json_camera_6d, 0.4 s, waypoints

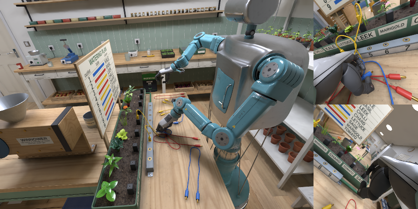R 29 -166 1140, -30 81 51, -95 -23 -19, 12, tips 17 28 106, 18 66 108, 6 44 74. L 50 157 937, 1 67 74, 85 -40 35, 14, tips 17 -28 107, 17 -69 109, 6 -44 75. Base. Camera 652, -7 -84 -54
{"right": {"position": [0.029, -0.166, 1.140], "rotation": [0.036, 0.540, -0.841, -0.954, -0.232, -0.190], "gripper": 0.012, "thumb": [0.017, 0.028, 0.106], "index": [0.018, 0.066, 0.108], "middle": [0.006, 0.044, 0.074]}, "left": {"position": [0.050, 0.157, 0.937], "rotation": [-0.529, -0.628, 0.572, 0.849, -0.400, 0.345], "gripper": 0.014, "thumb": [0.017, -0.028, 0.107], "index": [0.017, -0.069, 0.109], "middle": [0.006, -0.044, 0.075]}, "base": [0.000, 0.000, 0.000]}

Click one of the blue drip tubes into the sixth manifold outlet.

{"right": {"position": [0.028, -0.167, 1.140], "rotation": [0.036, 0.540, -0.841, -0.954, -0.233, -0.190], "gripper": 0.012, "thumb": [0.017, 0.027, 0.107], "index": [0.017, 0.066, 0.108], "middle": [0.006, 0.044, 0.073]}, "left": {"position": [0.049, 0.139, 0.925], "rotation": [-0.527, -0.634, 0.566, 0.850, -0.402, 0.341], "gripper": 0.012, "thumb": [0.017, -0.028, 0.107], "index": [0.017, -0.066, 0.108], "middle": [0.006, -0.044, 0.075]}, "base": [0.000, 0.000, 0.000]}
